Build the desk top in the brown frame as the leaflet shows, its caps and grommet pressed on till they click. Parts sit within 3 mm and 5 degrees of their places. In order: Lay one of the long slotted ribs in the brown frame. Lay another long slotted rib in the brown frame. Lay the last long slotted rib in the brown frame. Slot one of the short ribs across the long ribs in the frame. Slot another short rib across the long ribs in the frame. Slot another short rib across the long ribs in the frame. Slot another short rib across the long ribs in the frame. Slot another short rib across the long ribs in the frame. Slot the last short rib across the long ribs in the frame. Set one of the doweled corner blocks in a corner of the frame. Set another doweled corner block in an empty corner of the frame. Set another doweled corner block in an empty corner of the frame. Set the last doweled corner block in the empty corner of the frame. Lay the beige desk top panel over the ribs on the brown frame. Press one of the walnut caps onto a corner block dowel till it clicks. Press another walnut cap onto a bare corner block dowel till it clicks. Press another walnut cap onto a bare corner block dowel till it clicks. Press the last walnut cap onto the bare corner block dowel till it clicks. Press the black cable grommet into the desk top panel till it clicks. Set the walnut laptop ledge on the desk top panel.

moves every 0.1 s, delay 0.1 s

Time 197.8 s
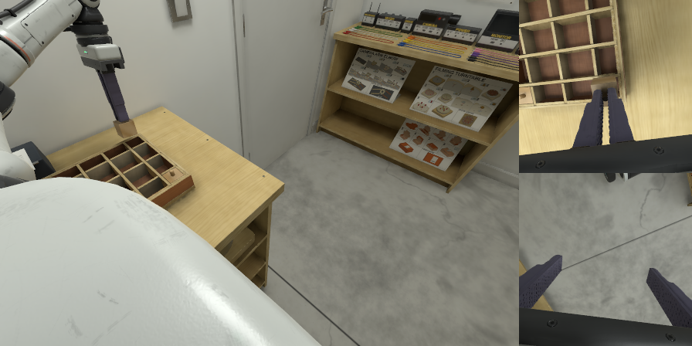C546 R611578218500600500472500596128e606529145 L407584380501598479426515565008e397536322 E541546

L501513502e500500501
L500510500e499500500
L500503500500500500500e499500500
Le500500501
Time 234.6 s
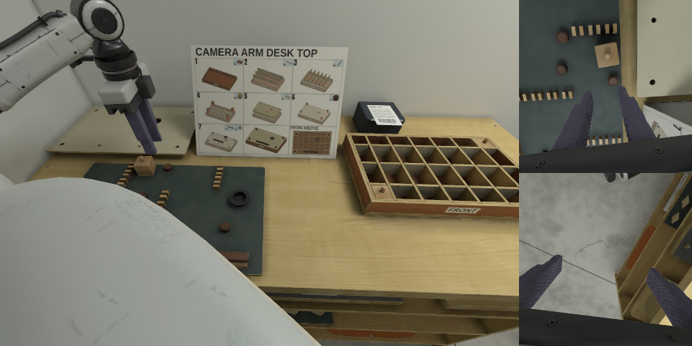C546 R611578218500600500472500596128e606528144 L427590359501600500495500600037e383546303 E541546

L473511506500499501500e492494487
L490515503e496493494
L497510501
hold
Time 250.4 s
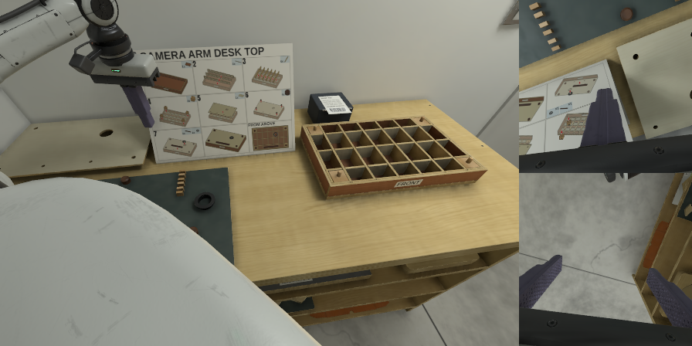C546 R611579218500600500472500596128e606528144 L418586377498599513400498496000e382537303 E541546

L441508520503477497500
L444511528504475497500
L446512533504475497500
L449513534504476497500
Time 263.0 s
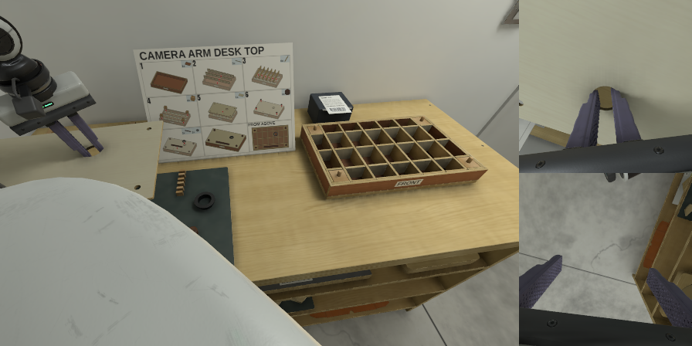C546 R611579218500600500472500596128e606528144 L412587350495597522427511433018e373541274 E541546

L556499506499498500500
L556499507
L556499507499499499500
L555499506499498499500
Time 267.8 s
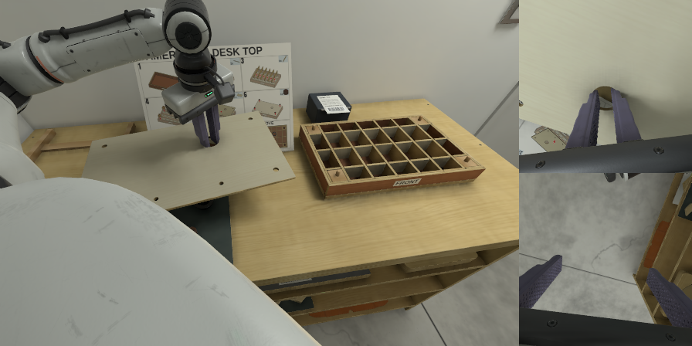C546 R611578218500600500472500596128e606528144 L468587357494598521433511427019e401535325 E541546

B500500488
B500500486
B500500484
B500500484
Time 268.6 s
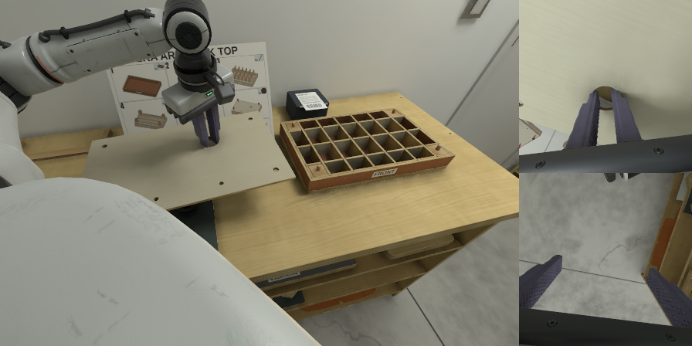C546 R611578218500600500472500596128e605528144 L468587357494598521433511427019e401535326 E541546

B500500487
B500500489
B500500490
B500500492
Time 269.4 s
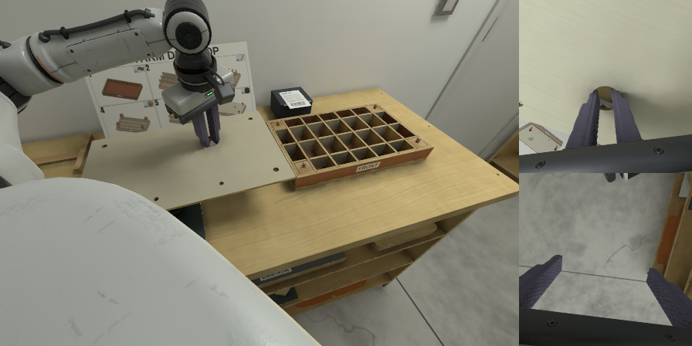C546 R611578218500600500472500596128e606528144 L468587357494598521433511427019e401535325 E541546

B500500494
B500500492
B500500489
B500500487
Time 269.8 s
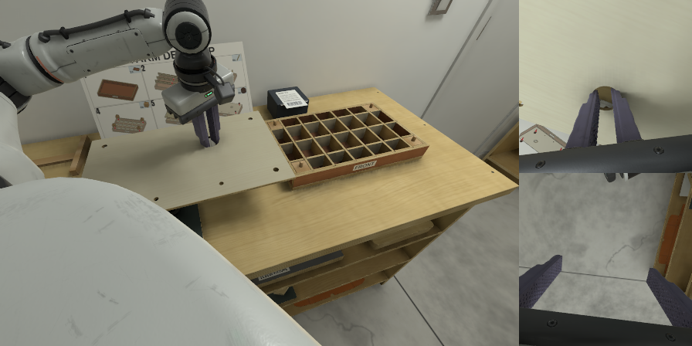C546 R611578218500600500472500596128e605528144 L468587357494598521433511427019e401535325 E541546

B500500486
B500500485
B500500484
B500500483
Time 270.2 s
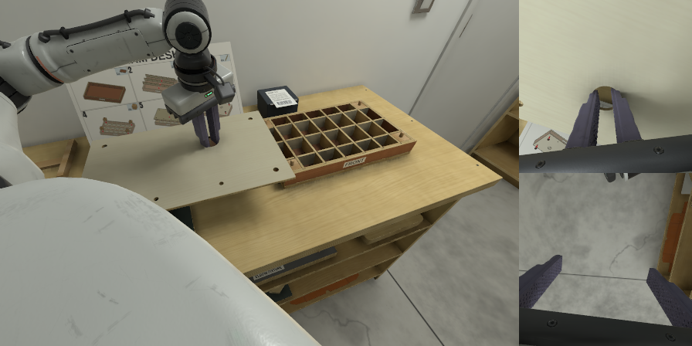C546 R611578218500600500472500596128e605528144 L468587357494598521433511427019e401535326 E541546

B500500484
B500500485
B500500486
B500500487
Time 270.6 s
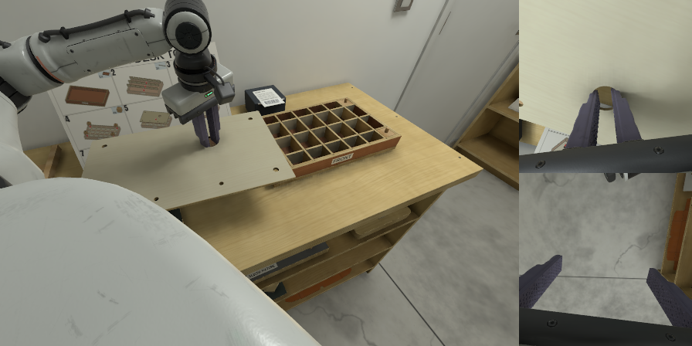C546 R611578218500600500472500596128e605528144 L468587357494598521433511427019e401535325 E541546

B500500488
B500500491
B500500494
B500500496
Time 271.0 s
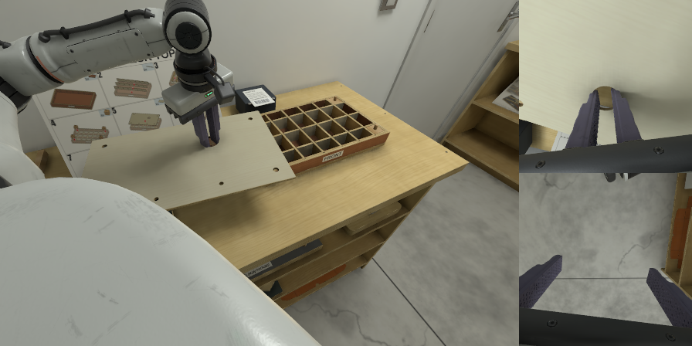C546 R611578218500600500472500596128e606528144 L468587357494598521433511427019e401535325 E541546

hold
B500500498
B500500496
B500500493
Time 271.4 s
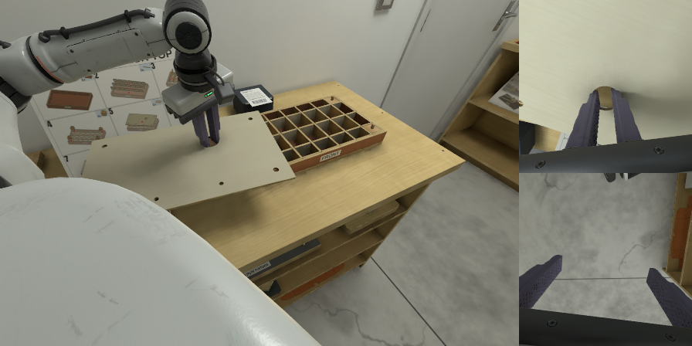C546 R611578218500600500472500596128e606528144 L468587357494598521433511427019e401535325 E541546

B500500491
B500500489
B500500487
B500500485
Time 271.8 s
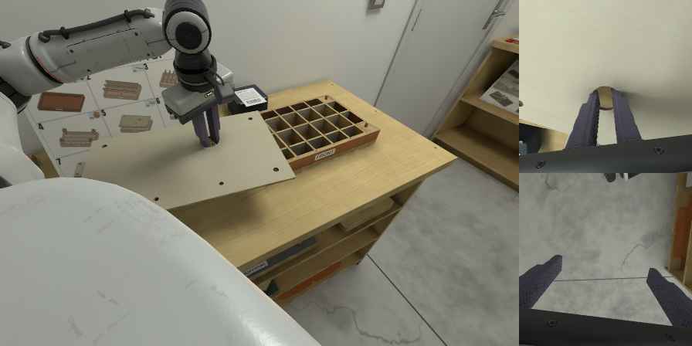C546 R611578218500600500472500596128e605528144 L468587357494598521433511427019e401535325 E541546

B500500484
B500500484
B500500484
B500500484
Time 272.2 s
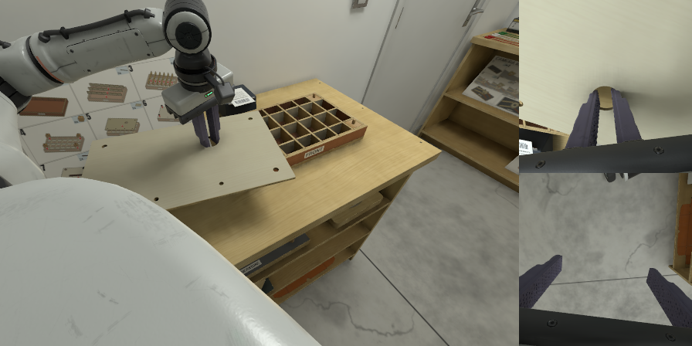C546 R611578218500600500472500596128e605528144 L468587357494598521433511427019e401535326 E541546

B500500485
B500500486
B500500488
B500500490
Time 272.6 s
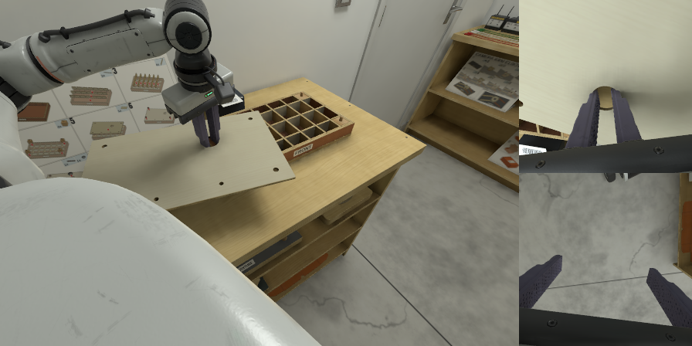C546 R611578218500600500472500596128e605528144 L468587357494598521433511427019e401535325 E541546

B500500493
B500500495
hold
B500500499
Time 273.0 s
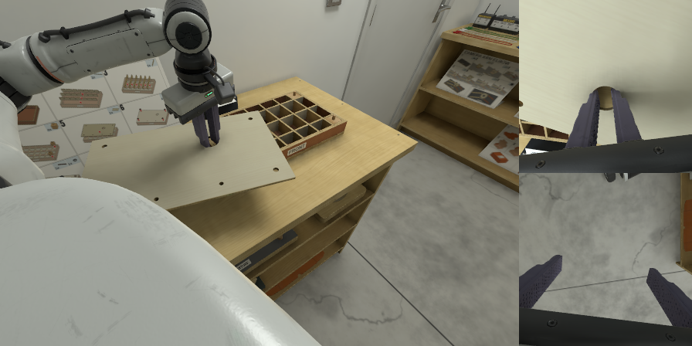C546 R611578218500600500472500596128e606528144 L468587357494598521433511427019e401535325 E541546

B500500497
B500500494
B500500491
B500500489
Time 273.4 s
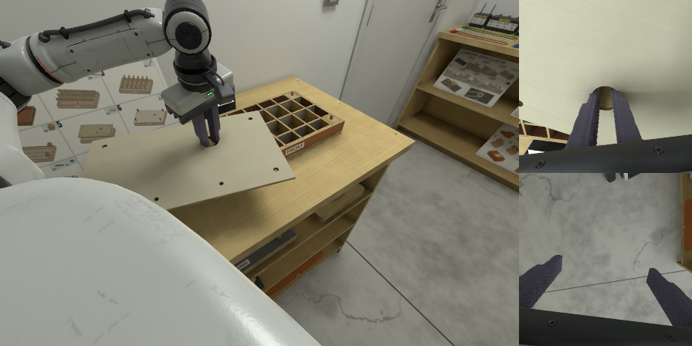C546 R611578218500600500472500596128e605528144 L468587357494598521433511427019e401535325 E541546

B500500488
B500500486
B500500485
B500500484
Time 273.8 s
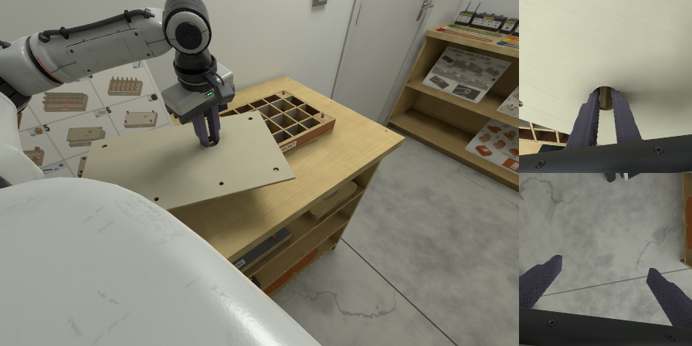C546 R611578218500600500472500596128e605528144 L468587357494598521433511427019e401535325 E541546

B500500484
B500500484
B500500484
B500500485
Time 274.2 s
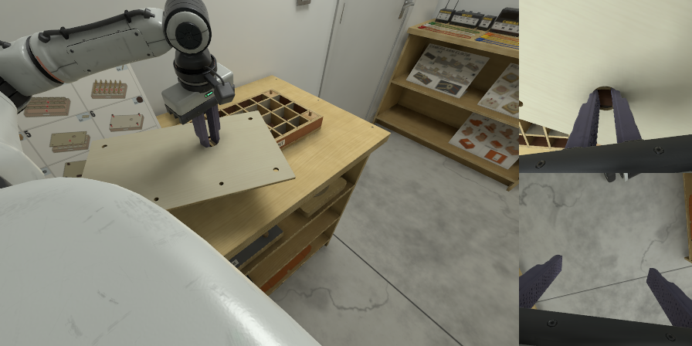C546 R611578218500600500472500596128e605528144 L468587357494598521433511427019e401535326 E541546

B500500487
B500500489
B500500491
B500500493
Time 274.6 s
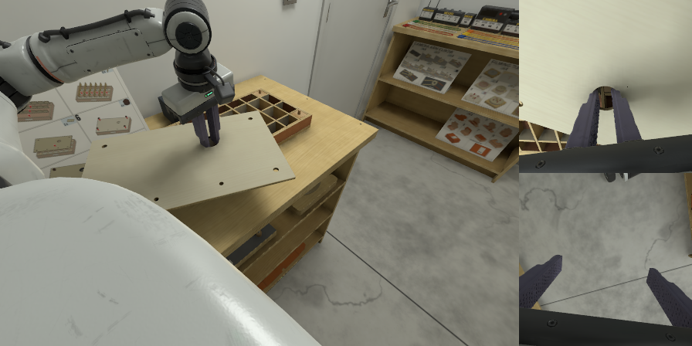C546 R611578218500600500472500596128e606528144 L468587357494598521433511427019e401535325 E541546

B500500495
hold
B500500499
B500500497
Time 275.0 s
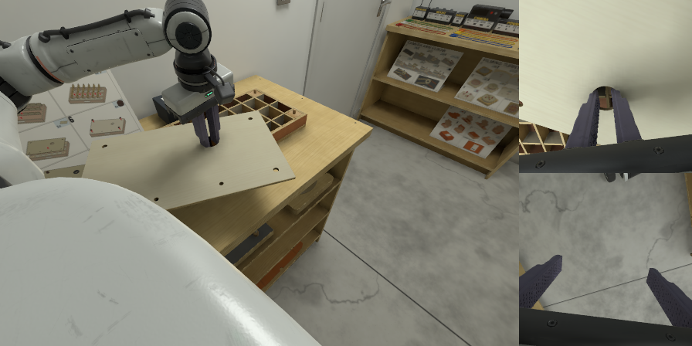C546 R611578218500600500472500596128e606528144 L468587357494598521433511427019e401535325 E541546

B500500494
B500500491
B500500489
B500500487
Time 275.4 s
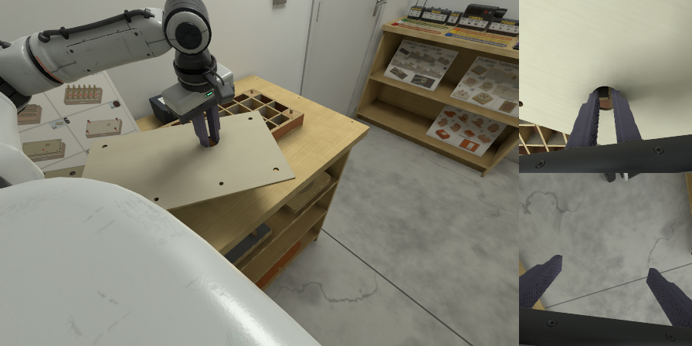C546 R611578218500600500472500596128e605528144 L468587357494598521433511427019e401535325 E541546

B500500486
B500500485
B500500484
B500500483
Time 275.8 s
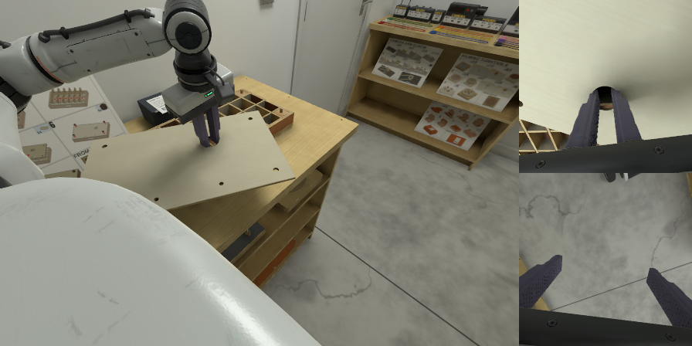C546 R611578218500600500472500596128e605528144 L468587357494598521433511427019e401535326 E541546

B500500483
B500500484
B500500486
B500500488
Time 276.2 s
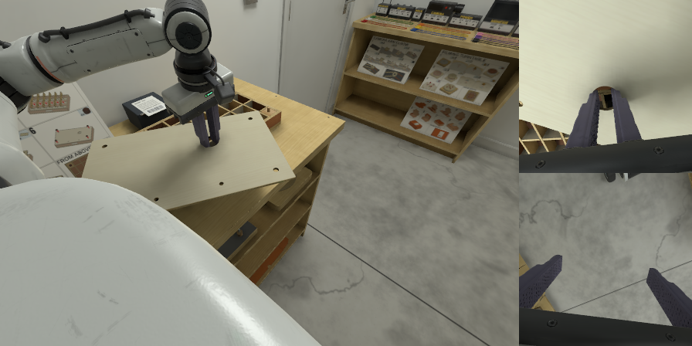C546 R611578218500600500472500596128e605528144 L468587357494598521433511427019e401535325 E541546

B500500489
B500500491
B500500493
B500500496
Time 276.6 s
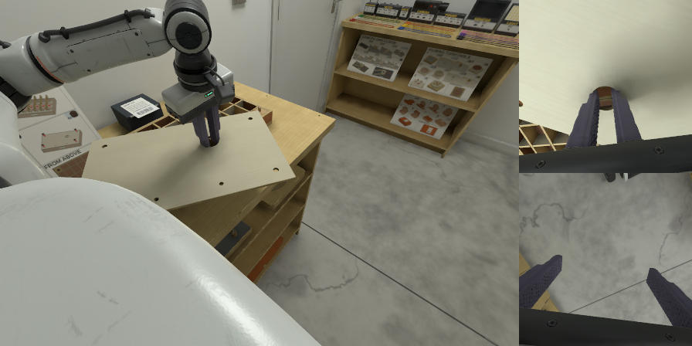C546 R611578218500600500472500596128e606528144 L468587357494598521433511427019e401535325 E541546

hold
B500500498
B500500495
B500500492
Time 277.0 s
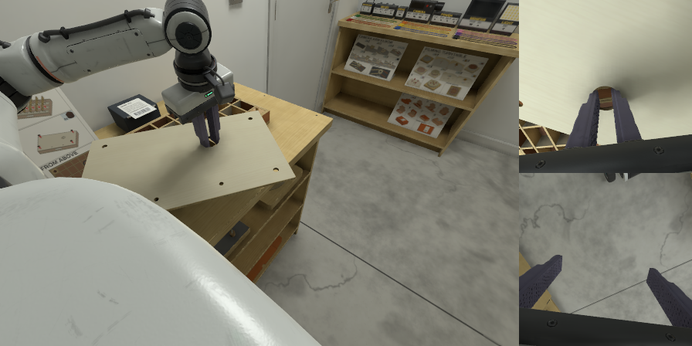C546 R611578218500600500472500596128e606528144 L468587357494598521433511427019e401535325 E541546

B500500489
B500500487
B500500485
B500500484
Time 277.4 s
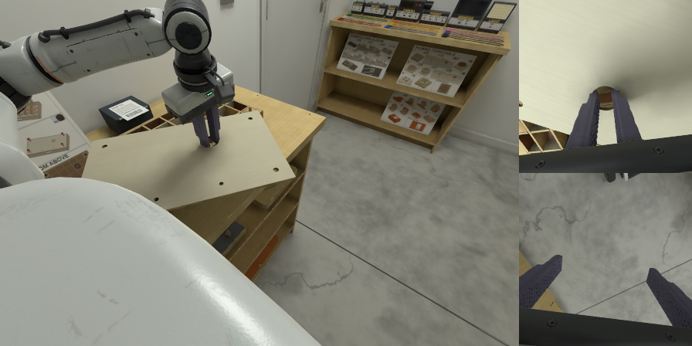C546 R611578218500600500472500596128e605528144 L468587357494598521433511427019e401535326 E541546

B500500484
B500500485
B500500487
B500500488
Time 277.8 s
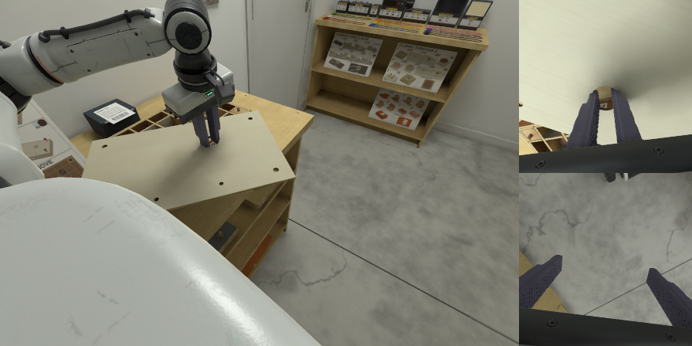C546 R611578218500600500472500596128e605528144 L468587357494598521433511427019e401535325 E541546

B500500490
B500500493
hold
hold
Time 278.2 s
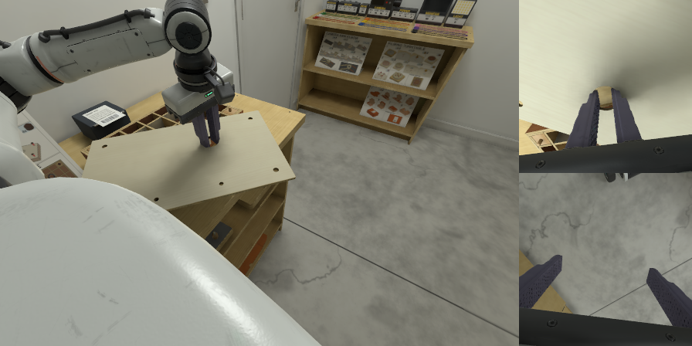C546 R611578218500600500472500596128e606528144 L468587357494598521433511427019e401535325 E541546

L500500500500500500500
hold
hold
hold
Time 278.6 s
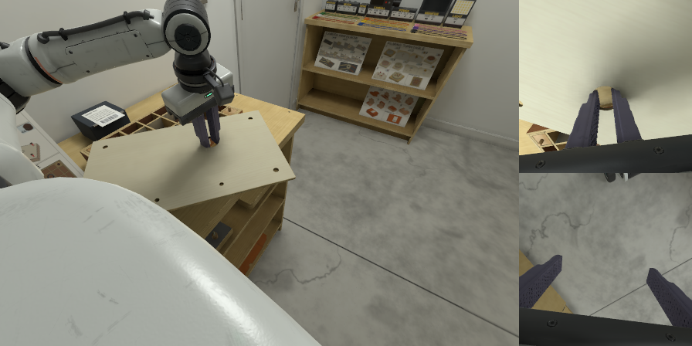C546 R611578218500600500472500596128e606528144 L469587357495598521433512427019e400535325 E541546

hold
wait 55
L494499507499497501500
L487500517499494501500
L479502529499490501500
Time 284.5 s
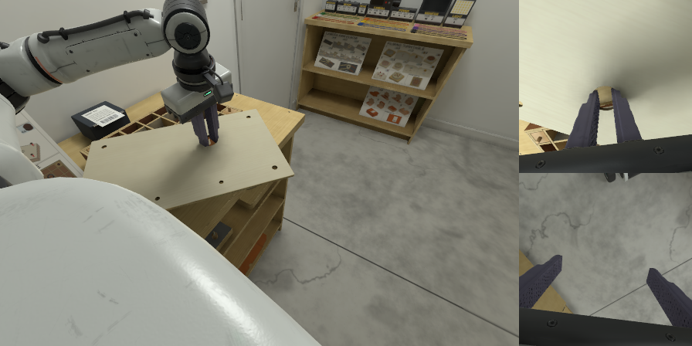C546 R611578218500600500472500596128e606528144 L466587361493598521436512424019e400535324 E541546

L472503539499486501500
L467503547499483501500
L464503550499481501500
L463503552499481501500
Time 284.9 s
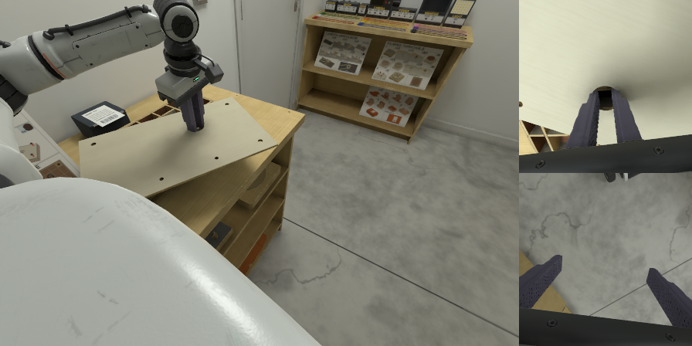C546 R611578218500600500472500596128e606528144 L452589380488598517457510410019e400535325 E541546

L463503552499481501500
L464504551500481502500
Re500500500 L465504550500482502500e528498518
L470505545500484501500e532497519
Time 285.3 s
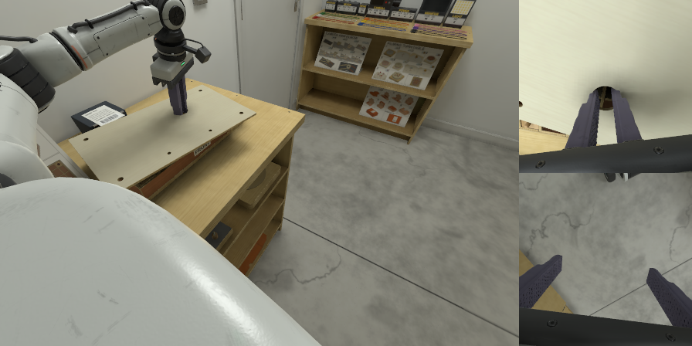C546 R611578218500600500472500596128e606528144 L436592403483598511484509402019e409536331 E541546

L474506538500486501500e535499518
L484511524500491501500e526502512
L494515510e511503505
L499511502
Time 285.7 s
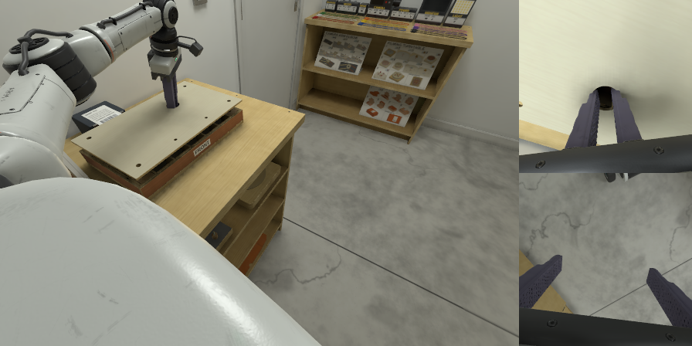C546 R611578218500600500472500596128e606528144 L428597414481598509498509400019e420536336 E541546

hold
hold
hold
hold
hold
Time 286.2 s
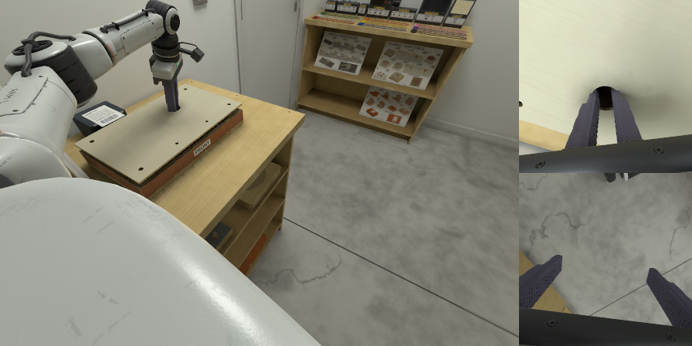C546 R611578218500600500472500596128e606528144 L428598415481598510498509400019e419537336 E541546

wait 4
L501500501498501500500
L502501502497502499500
L501501502
L498500500
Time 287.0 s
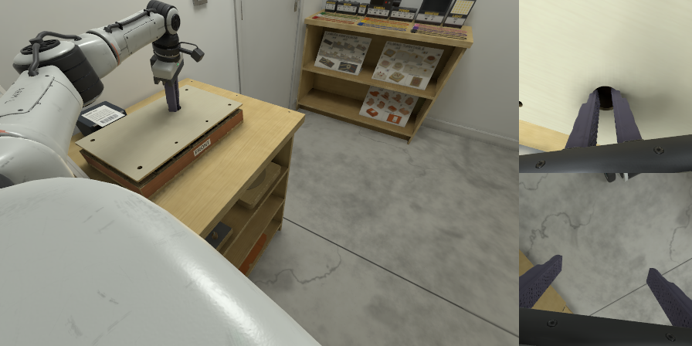C546 R611578218500600500472500596128e606528144 L428599416482598508496507400019e422537337 E541546

L497499499
L497499498
L499499497
L500499495
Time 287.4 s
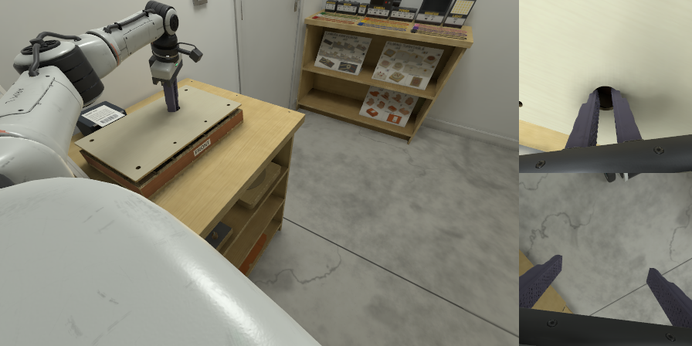C546 R611578218500600500472500596128e606528144 L427600415482598508496508400019e421537337 E541546

L502499495
L503499496
L503500498
L503500499
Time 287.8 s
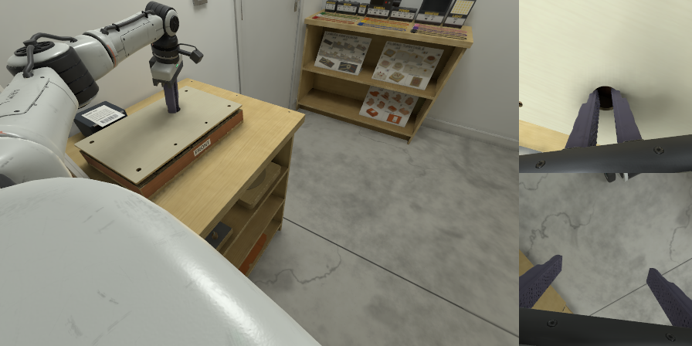C546 R611578218500600500472500596128e606528144 L428600414482598508496508400019e420537336 E541546

L503499500
L503499501
L501499502
L500500502
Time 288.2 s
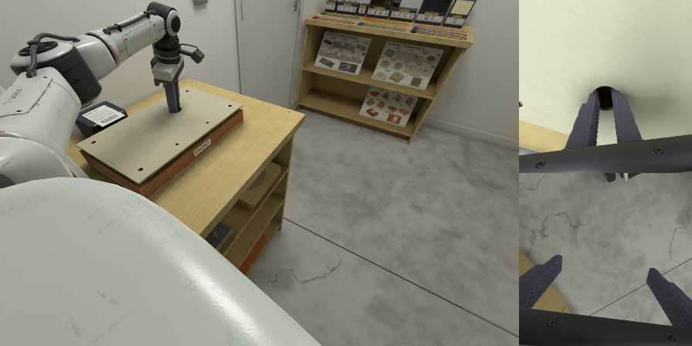C546 R611578218500600500472500596128e606528144 L428600415482598508496508400019e421537337 E541546

L499500502
L498500502
L497501501
L496501499
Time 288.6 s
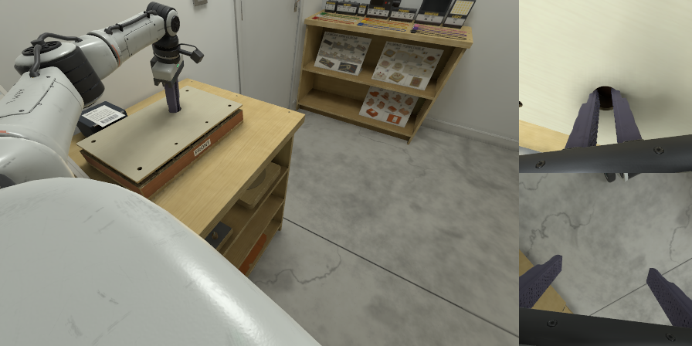C546 R611578218500600500472500596128e606528145 L428600416483598509496508400019e422537337 E541546

L497502497
L498502496
L500503496
L501503496498499501500
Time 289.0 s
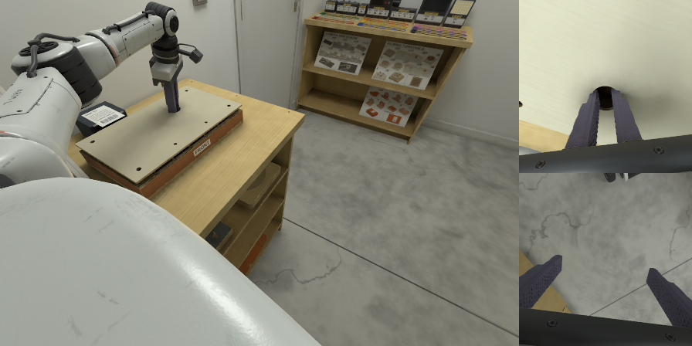C546 R611578218500600500472500596128e606528145 L427600415482598508496507400019e420537337 E541546

L502502498
L503499498500499500500
L503498499500499500500
L502498500
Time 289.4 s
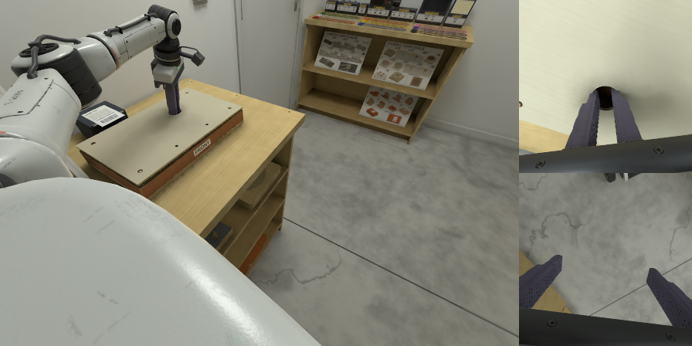C546 R611578218500600500472500596128e606528144 L428601414481598508496507400019e421538337 E541546

L502499502
L501499502499500500500
R500500499 L500499502499501500500
R500500500 L498499502
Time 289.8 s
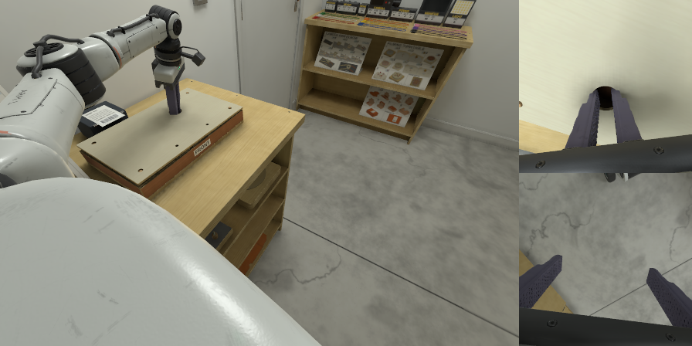C546 R611578218500600500472500596128e606528145 L428602415481598507496507400019e422538337 E541546

R500500500 L499499502500501500500
L499499500
R500500500 L499500499
L501502499500500499500
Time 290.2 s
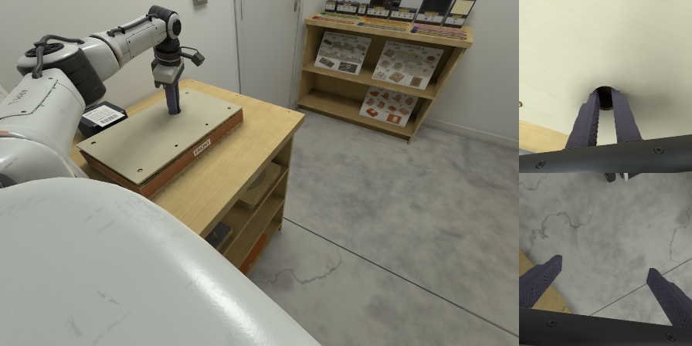C546 R611578218500600500472500596128e606528144 L427602415481598508496507400019e421538337 E541546

L501503498
L501504499500501499500
L501503499
L500501499500500500500
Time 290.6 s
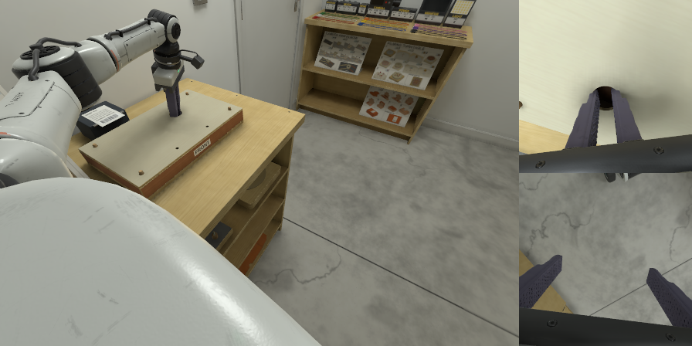C546 R611578218500600500472500596128e606528144 L428604415483598508496508400019e420539336 E541546

hold
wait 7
L500500500500500500490
L500500500500500500490
L500500500500500500490
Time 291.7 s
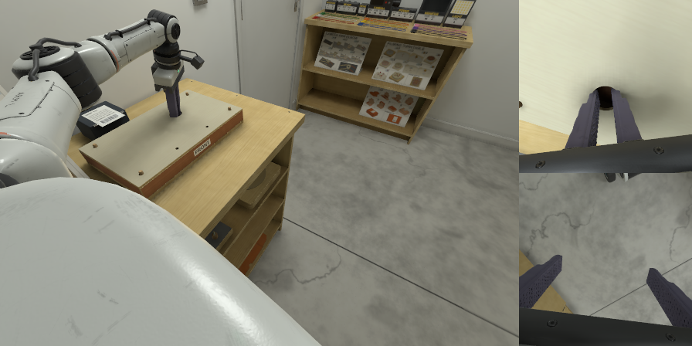C546 R611578218500600500472500596128e606528144 L428604415483598508496508400019e420539336 E541546

hold
L500500500500501500492
hold
hold
